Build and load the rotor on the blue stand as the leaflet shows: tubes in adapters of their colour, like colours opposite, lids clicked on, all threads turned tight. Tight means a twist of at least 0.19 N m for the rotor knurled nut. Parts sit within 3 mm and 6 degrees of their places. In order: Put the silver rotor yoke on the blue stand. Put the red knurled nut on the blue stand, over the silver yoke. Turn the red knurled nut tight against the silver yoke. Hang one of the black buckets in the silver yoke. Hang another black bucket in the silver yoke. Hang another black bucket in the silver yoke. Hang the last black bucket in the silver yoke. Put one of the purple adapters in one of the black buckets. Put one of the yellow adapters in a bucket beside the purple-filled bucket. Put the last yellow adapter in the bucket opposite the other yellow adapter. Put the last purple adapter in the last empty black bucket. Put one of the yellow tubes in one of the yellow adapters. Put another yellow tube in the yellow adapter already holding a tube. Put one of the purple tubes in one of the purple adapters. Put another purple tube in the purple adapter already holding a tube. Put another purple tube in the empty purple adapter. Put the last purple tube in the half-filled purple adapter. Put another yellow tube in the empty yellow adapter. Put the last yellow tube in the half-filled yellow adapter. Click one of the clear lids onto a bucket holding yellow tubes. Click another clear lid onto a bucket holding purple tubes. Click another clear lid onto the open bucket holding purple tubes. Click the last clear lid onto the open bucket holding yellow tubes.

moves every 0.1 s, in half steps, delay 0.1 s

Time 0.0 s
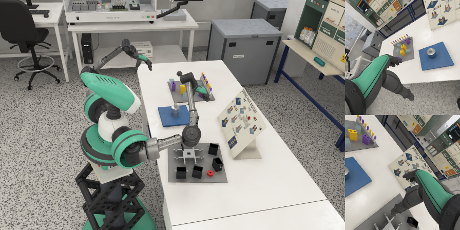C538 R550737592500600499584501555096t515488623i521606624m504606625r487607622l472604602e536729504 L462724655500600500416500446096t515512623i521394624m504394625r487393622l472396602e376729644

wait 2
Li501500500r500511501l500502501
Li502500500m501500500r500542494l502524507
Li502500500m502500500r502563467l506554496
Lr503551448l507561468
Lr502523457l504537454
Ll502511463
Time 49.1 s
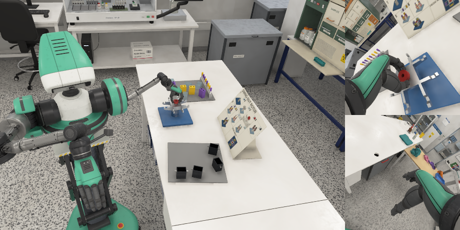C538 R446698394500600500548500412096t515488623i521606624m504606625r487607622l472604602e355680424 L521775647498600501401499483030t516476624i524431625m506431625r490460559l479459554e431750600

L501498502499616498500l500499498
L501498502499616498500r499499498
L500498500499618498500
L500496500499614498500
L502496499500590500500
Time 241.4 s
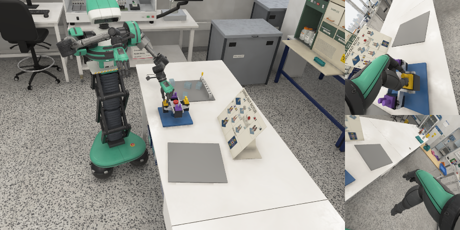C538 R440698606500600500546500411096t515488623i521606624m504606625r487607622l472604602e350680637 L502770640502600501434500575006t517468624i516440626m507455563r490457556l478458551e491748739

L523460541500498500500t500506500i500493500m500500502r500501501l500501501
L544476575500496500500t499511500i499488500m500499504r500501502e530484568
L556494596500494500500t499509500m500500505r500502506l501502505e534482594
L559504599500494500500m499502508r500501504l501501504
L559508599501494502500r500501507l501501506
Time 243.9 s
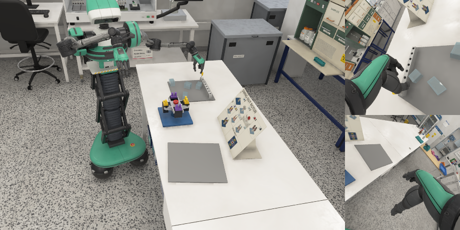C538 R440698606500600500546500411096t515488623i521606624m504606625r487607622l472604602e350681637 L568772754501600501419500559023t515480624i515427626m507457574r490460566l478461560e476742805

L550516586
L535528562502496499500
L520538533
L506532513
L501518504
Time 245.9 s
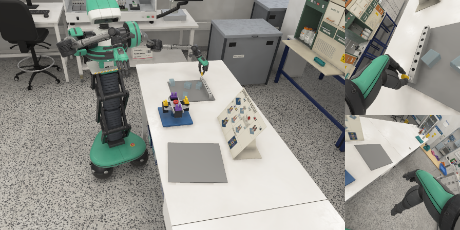C538 R440698606500600500546500411096t515488623i521606624m504606625r487607622l472604602e350680637 L579786773501600502417500555004t515469625i516443627m507456574r490460566l478461560e478743802

Lt501487496i502512495m500500497l501500497
L500496500m500500497r500500497l501500497
L500478500m500500497r500500497e502488509
L500454500m500500497r500500497l500500498
L499424498500502500500t501490498i501510497m500500497r500500497l500500498
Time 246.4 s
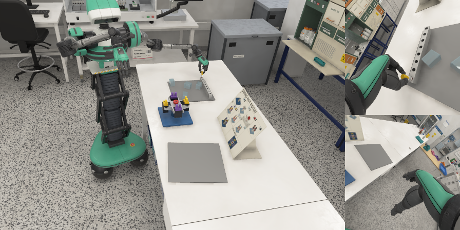C538 R440698606500600500546500411096t515488623i521606624m504606625r487607622l472604602e350681637 L579784773501600502417500555003t515468624i516443625m507456569r490460561l479460556e478742803

L499404496t501494498i501506498m500500497l500500498
L495398478502508496500m500500497r500499498l500499498
L490404459504514492500t501493498i501508498m500499498
L483424436504522489500t501491498i501509497l500499499
L478444417507528486500m500499499r500499499l500499499
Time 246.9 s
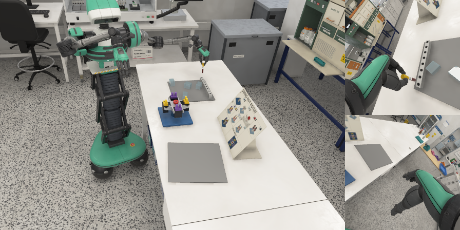C538 R440698606500600500546500411096t515488623i521606624m504606625r487607622l472604602e350681637 L578761768506600503421503561004t515468624i516443626m507456565r490459558l479460553e480737805

L475466407506532485500t501490497i502510496m500500498r500499498e506492498
L475480407504532483500l500499499
L475490407503532482500t501488497i502511496r499499499
L475496407500530482500r499499499
L474496405500530482500
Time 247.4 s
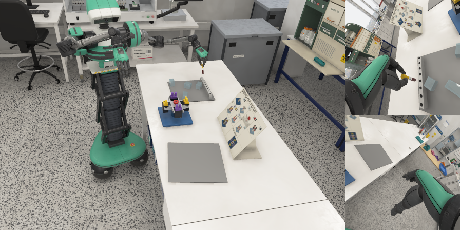C538 R440698606500600500546500411096t515488623i521606624m504606625r487607622l472604602e350680637 L572754744522598505442509581003t515468624i516443625m507455563r490458557l478458551e482735804

L472496406499532483500i502512496r500499499
L469496406497532484500t501490497i501510497l500500499
L468496407496532485500t501489497i501512496e515492490
L464496406497534487500i502512496
L459496407498536491500
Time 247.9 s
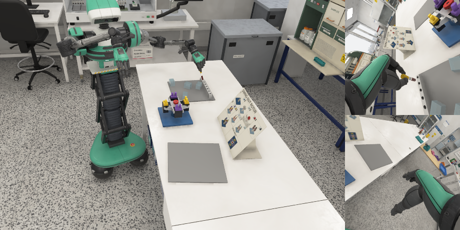C538 R440698606500600500546500411096t515488623i521606624m504606625r487607622l472604602e350680637 L565753719536593496468517593003t515468624i516443626m507455563r490457556l478458551e485735801

L455494408498536494500
L451496409497536497500
L446496410497538500500
L443494412500540503500e538460474
L438494416501540507500e543446470
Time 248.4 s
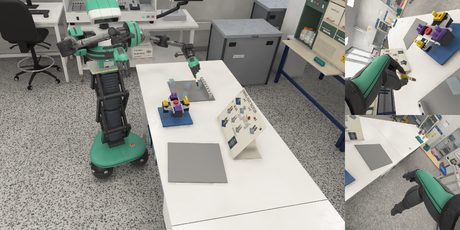C538 R440698606500600500546500411096t515488623i521606624m504606625r487607622l472604602e350680637 L553752695535592483500518598003t515467624i517443626m507455563r490457556l478458551e492730796

L437494420502538509500
L437492427505536509500
L438492434508534509500
L445492446509530511500e535344451
L452492454509524511500
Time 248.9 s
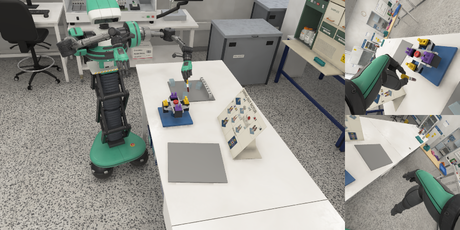C538 R440698606500600500546500411096t515488623i521606624m504606625r487607622l472604602e350680637 L536751676522595479531514594003t515467624i517443626m507455563r490457556l478458551e504710786

L452496454509524511500
L443496446510528510500
L433494438513532510500
L428494432516534510500t502491497i501510496
L426496432516534510500t502489497i501512496
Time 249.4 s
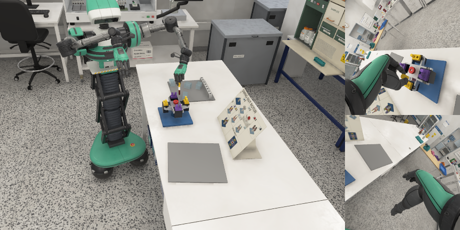C538 R440698606500600500546500411096t515488623i521606624m504606625r487607622l472604602e350680637 L521750663509599486552507585003t515467624i517443626m507455563r490457556l478458551e507683767

L424496433516532510500
L427494436516532507500
L437496446515528506500
L451500460511520504500
L474504478505510503500
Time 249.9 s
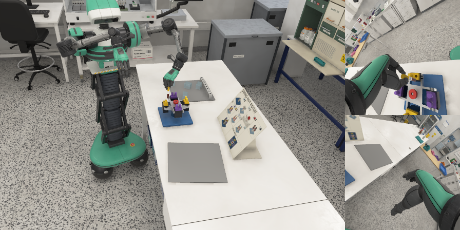C538 R440698605500600500546500411096t515488623i521606624m504606625r487607622l472604602e350680637 L503750647500600500573500568003t516468624i516443626m507455563r490457556l478458551e505678741

L491504492501504502500t500491497i502510496e501514489
L500504500t500494499i501507498e505514503
Lt500495499i501506498m500500501r500501501l501501501
Lm500500503r500501502l501501502
Lr500501503l501501503
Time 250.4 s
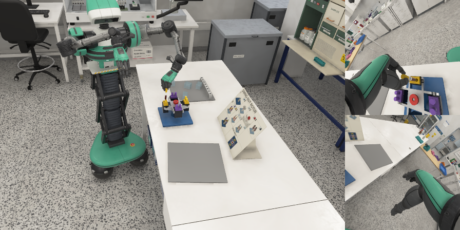C538 R440698606500600500546500411096t515488623i521606624m504606625r487607622l472604602e350680637 L501751645499600501575500566004t516468625i516443626m507455563r490458556l478459551e504680736

hold
hold
L497500503497500497500
L494502505498500494500
L493502504498500494500
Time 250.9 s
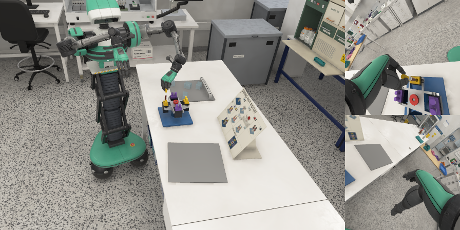C538 R440698605500600500546500411096t515488623i521606624m504606625r487607622l472604602e350680637 L501751645501600500575499566004t516468625i516443626m507455566r490458559l479459554e504680737

L494502502499500496500
L496512501t499494498m500501501r500500501
L498522501
L500524500
L500522500499500498500
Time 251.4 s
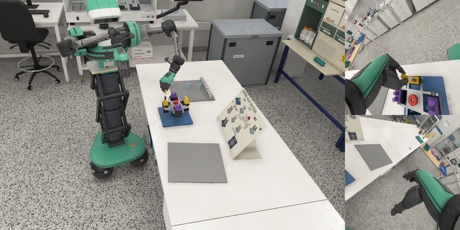C538 R440698606500600500546500411096t515488623i521606624m504606625r487607622l472604602e350680637 L500754646503600500575498566003t515468624i516443626m507456566r490458560l479459554e504680738

L500530500
L500540503
L500544500
L500544500
L500544500e499512486
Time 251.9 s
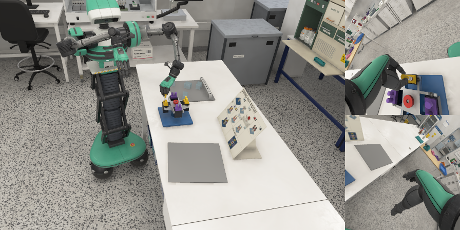C538 R440698606500600500546500411096t515488623i521606624m504606625r487607622l472604602e350680637 L500764646504600499575498566003t515468624i516443626m507456567r490458560l479459554e505684736

L500542500e494502477
L500530500e493498479
L498514501
L498504501
hold
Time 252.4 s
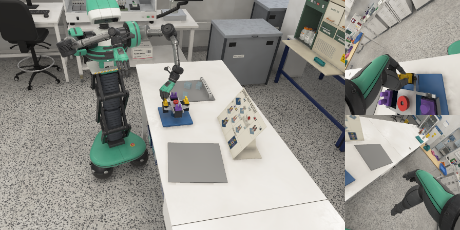C538 R440698605500600500546500411096t515488623i521606624m504606625r487607622l472604602e350680637 L500771646504600499575498566003t515468624i516443626m507456567r490458560l479459554e504685733

hold
Lt500497499i500503499
L500498500t500499500i500501500
L500494500t500501500i500499500
L500492500t500502500i500498500
L500488500t500502500i500498500
L498484501t500503500i500497500
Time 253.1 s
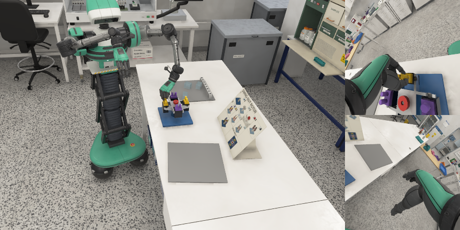C538 R440698606500600500546500411096t515488623i521606624m504606625r487607622l472604602e350680637 L500771646504600499575498566006t515470624i516441626m507456567r490458560l479459554e504684733

L500486500t500508500i499490500m500500502r500500502l500500502
Lt500510500i499488499m500501504l500501504
Lt500506500m500502504r500500503
Lt500502500m499501503l501501503
Li500498500m499498503r500500502l500500501
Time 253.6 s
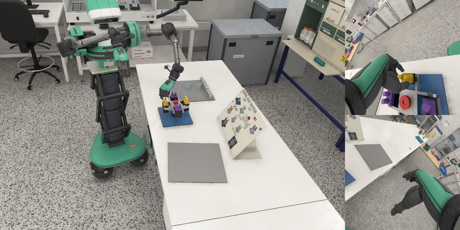C538 R440698606500600500546500411096t515488623i521606624m504606625r487607622l472604602e350680637 L500768646504600499575498566021t515479624i515429625m507457570r490458562l478460557e504683733

Lt500503501i501494502m499498506r500501501
Lt500513501i502484502m499495523r500501501
Lt500524501i504476501m499476544r500501501l500500501
Lt500528498i504477498m499452545r500500502l501500501
Lt500520497i506483497m501443528r500500502
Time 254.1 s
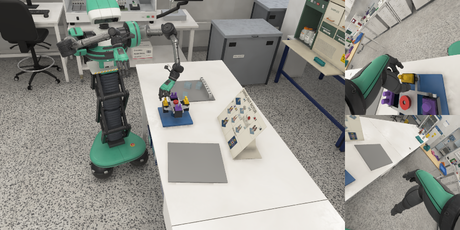C538 R440698606500600500546500411096t515488623i521606624m504606625r487607622l472604602e350680637 L500768646504600499575498566045t515492626i517411627m505452597r490459564l478460558e504683733

Lm501465508
Li504494498m501481500r500501501
hold
L500496503t500498501i501503501m501504500
L502478506t500492501i500507500m501511500
